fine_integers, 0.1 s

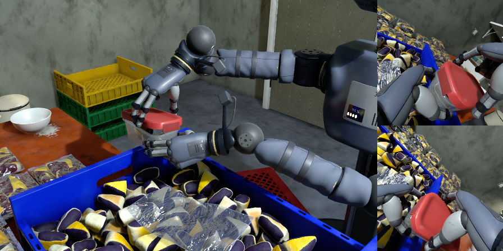R 608 -310 948, 15 -17 -97, 99 -2 16, 96, tips 15 -11 123, 23 102 125, 7 101 126, -10 42 56, -22 42 51. L 615 -282 894, -1 -95 -31, -100 1 0, 71, tips 14 -3 124, 24 -89 125, 6 -89 125, -10 -43 56, -22 -42 50. Camera 1107 398 1352, -58 -68 -44, -75 66 -1
60814,-30966,94843,20970,20186,-179,9600,1464,-1102,12335,2336,10243,12489,676,10060,12577,-981,4189,5591,-2194,4151,5062,61457,-28211,89376,14292,-14470,10393,7119,1430,-273,12446,2412,-8914,12529,624,-8869,12532,-1045,-4276,5606,-2209,-4184,5046

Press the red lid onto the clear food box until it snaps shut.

60962,-30843,94396,20905,20004,-711,8241,1493,-228,12564,2301,9788,12616,647,9668,12521,-991,4208,5577,-2160,4153,5052,61435,-28186,89454,14272,-14463,10405,5617,1763,-1769,12447,2270,-7871,12519,608,-8392,12441,-1020,-4259,5597,-2145,-4100,5087
